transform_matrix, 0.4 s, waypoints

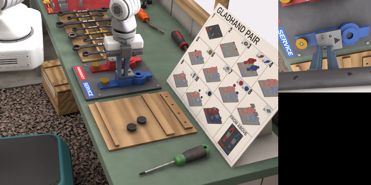R 410 -341 65, 0 0 -100, 100 4 0, 10. Base. Camera 193 -1447 775, 20 80 -57, 98 -20 5
matrix: -0.036 0.999 0.003 0.410 0.999 0.036 0.000 -0.341 0.000 0.003 -1.000 0.065; gripper: 0.010
base: 0.000 0.000 0.000

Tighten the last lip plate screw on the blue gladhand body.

matrix: -0.037 0.999 0.002 0.410 0.999 0.037 0.000 -0.341 0.000 0.002 -1.000 0.065; gripper: 0.025
